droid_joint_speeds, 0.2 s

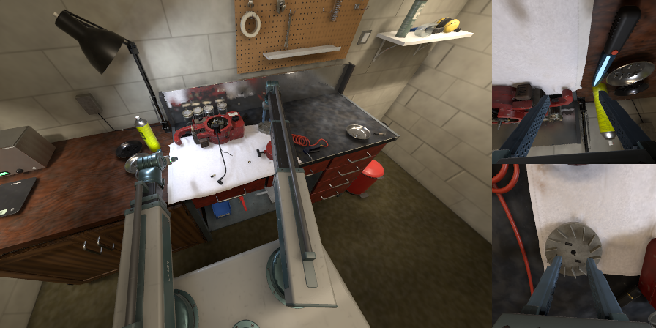R joints 20 236 238 1 -86 -12, 890 -467 82, 7 -1 -100, 13 99 0, 40. L joints 0 9 33 0 -45 -1, 663 170 153, 71 0 -71, 1 100 0, 80. Torso joints 732. Camera 35 -25 777, 60 -20 -77, -32 -95 0

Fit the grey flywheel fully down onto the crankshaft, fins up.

[0.00, 0.003, 0.000, 0.00, 0.00, 0.02, 0.50, 0.00, 0.000, 0.000, 0.00, 0.00, 0.00, 0.00, 0.000]
